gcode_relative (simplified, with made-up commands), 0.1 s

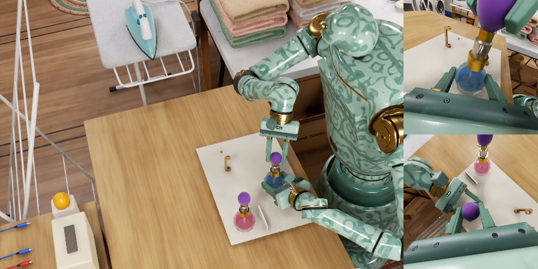R 416 103 150, 25 44 -86, 87 -50 1, 36. L 416 103 37, 23 -90 -38, -97 -25 0, 65. Camera 847 1086 1479, -14 -65 -75, -96 28 -6

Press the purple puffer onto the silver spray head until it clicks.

T1 G91 G1 X0.1 Y0.0 Z5.9 A0.0 B0.0 C0.0 S29.9
T2 G91 G1 X0.0 Y0.0 Z0.0 A0.0 B0.0 C0.0 S54.8
